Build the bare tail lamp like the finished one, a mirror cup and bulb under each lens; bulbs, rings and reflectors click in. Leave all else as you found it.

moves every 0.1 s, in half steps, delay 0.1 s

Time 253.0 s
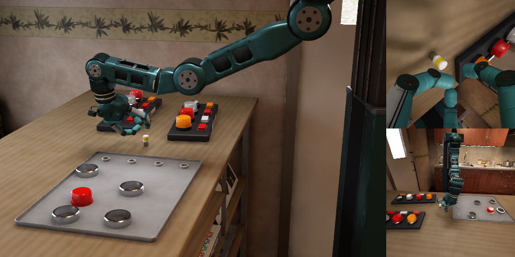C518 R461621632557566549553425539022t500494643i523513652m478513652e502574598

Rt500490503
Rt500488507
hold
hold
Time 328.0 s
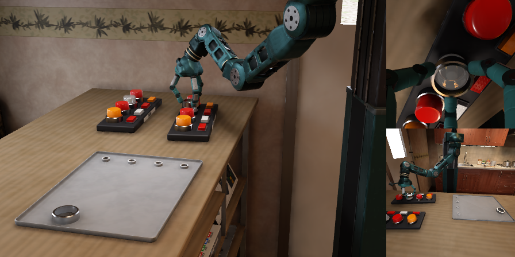C518 R499619702501600502599499485052t500469651i530517651m469518652e544584644

Ri451476463m551473461
Ri451476463m551473461
R500502500i451476463m551473461
R500508500i451476463m551473461
R502514499i451476463m551473461
R501516497i451477463m551473461
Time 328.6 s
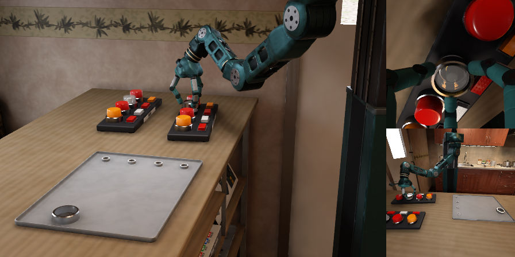C518 R499620703501600502599500485052t500469651i530517651m469518652e544584644

R499516498i451477463m551473461
R500516500i451477463m551473461
R500516500i451477463m551473461
R500516500i451477463m551473461
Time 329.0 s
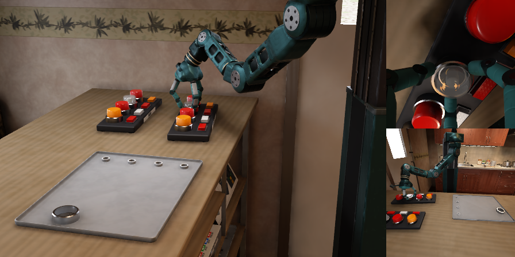C518 R499624702501600502599500485052t500469651i530517651m469518652e545585643

R500514500i451477463m551473460
R502512499i451477463m551473460
Ri451477463m551473460
R500502500i451477463m551473460
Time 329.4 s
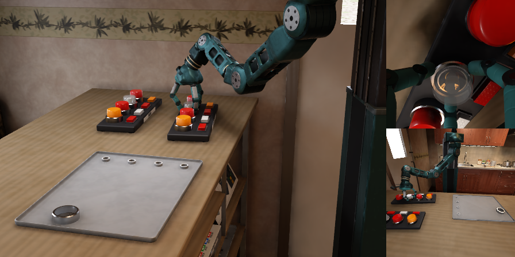C518 R499626702501600502599500485052t500469651i530517651m469518651e545586642

Ri451477463m551473460
Rt500537479i451477463m551473460
R500504500i451477463m551473460
R500516500i451477463m551473460
R500528500i451477463m551473460
R499538498t500537480i451477464m550474463
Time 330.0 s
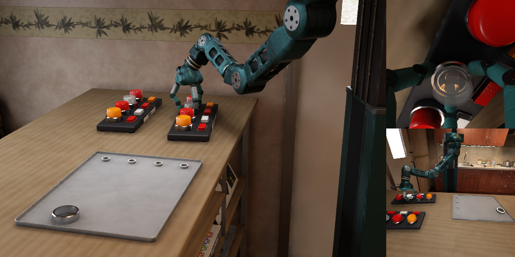C518 R499626703501600502599500485052t500469651i530517651m468518651e545586642

R499544498t500540477i453473465m549472464
R500544500
R500542500
R500526500
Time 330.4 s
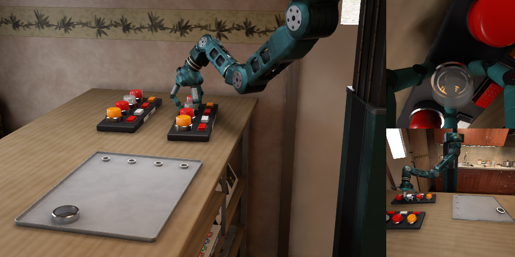C518 R499627702500600503599501485052t500469651i530517650m468518651e545586642

R500512500
R500502500
R502496499
R502494499
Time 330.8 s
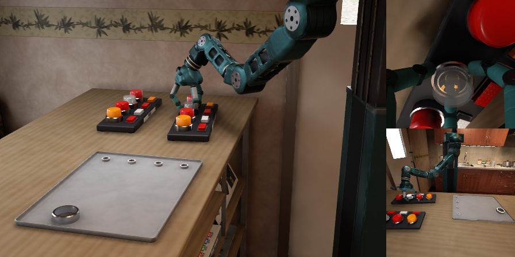C518 R499627703501600502599499485052t500469651i530517651m468518651e545586642

hold
hold
R500498500t500522491i473484487m529483487
Rt500499500i499500500m501500500
Ri501500500m499500500
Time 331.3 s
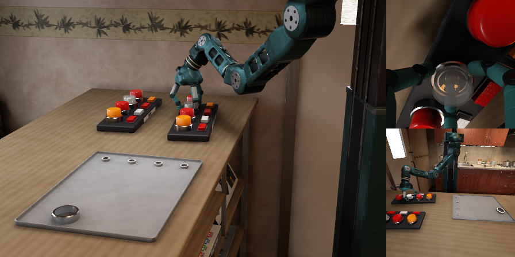C518 R499626703501600502599499485052t500468651i530517651m468518652e545586642

R500500500t500499500
R500500500t500499500i501500500m499500500
R500496500t500498500i501501500m499501500
R501488497t500489500i508504500m493504500
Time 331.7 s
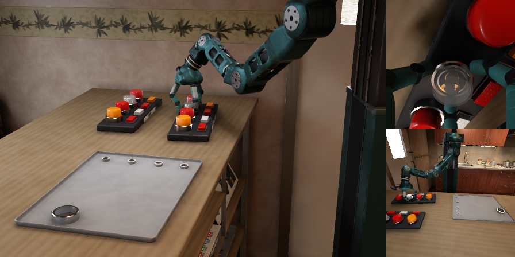C518 R499626703501600502599500485058t500465652i532519651m466520652e545586642

R499476498t500484501i514508501m487507500
R500458500t500482501i515508501m486508500
R499442496m491505500
R492440474499498498500
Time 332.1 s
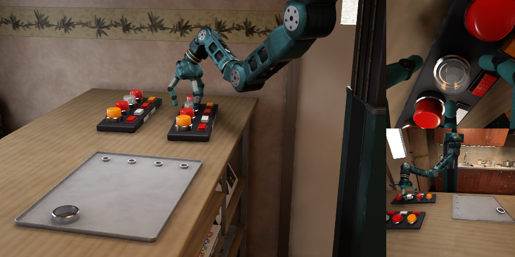C518 R499620702501600502599500485089t500448653i546526652m454527652e544584643

R482448447499494498500
R470468419500490500500
R464484402500488500500
R461496391499488498500
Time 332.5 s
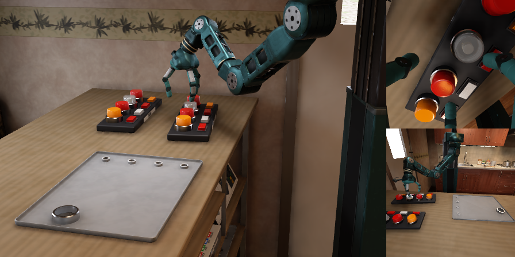C518 R494610690500600502600500490094t500445653i548528652m452528652e542586640

R461498391497486499500
R461500391497484499500
R461500391498484501500
R461502391498484501500
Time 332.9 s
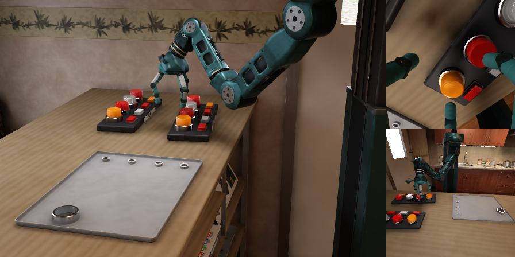C518 R486610667501600502600499501094t500445653i548528652m452528652e537593629

R462500393497482499500
R462500393499482498500
R461502391500482500500
R461504391498480501500
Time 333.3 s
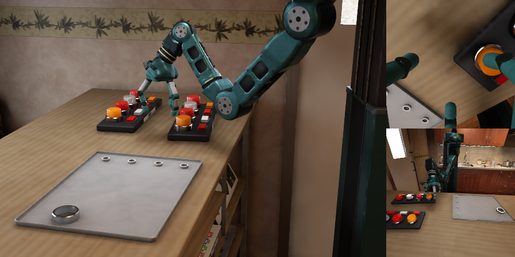C518 R478610644500600502599499513094t500445653i548528652m452528652e533598618

R461504391497478499500
R461504391497480499500
R461506394498480501500
R461506394498480501500
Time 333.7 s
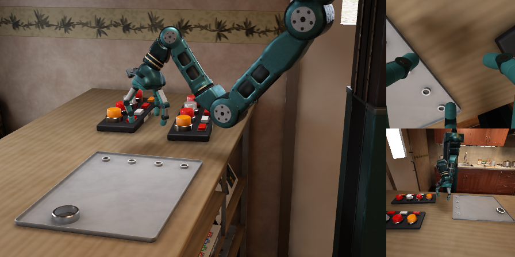C518 R470611620500600501596499528094t500445653i548528652m452528652e528600606

R462504393500478500500
R461504391500480500500
R461504391498480501500
R461506391498480501500
